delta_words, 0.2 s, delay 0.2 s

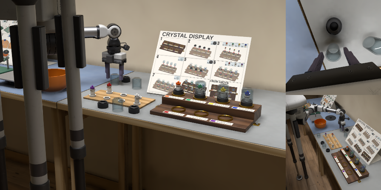R -135 517 1973, 1 100 0, 87 0 -49, 64. Base. Camera 1355, 0 29 96, 100 0 0

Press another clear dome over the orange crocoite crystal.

R down 3 close 28 B500500500
